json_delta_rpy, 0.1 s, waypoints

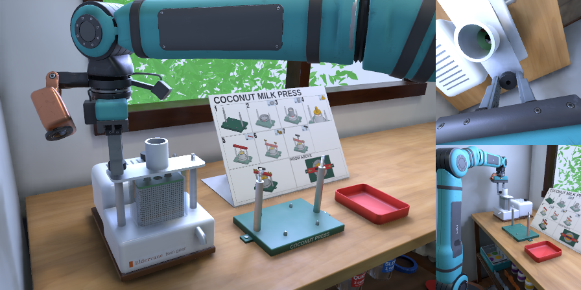R 542 421 1029, 0 0 -100, -97 25 0, 30. Camera -53 550 1265, 83 -46 -32, -48 -88 2

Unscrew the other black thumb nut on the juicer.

{"arm": {"position": {"x": -0.1, "y": 0.0, "z": -0.9}, "rotation": {"roll": 0.0, "pitch": 0.1, "yaw": 48.1}, "grip": 0.00}}
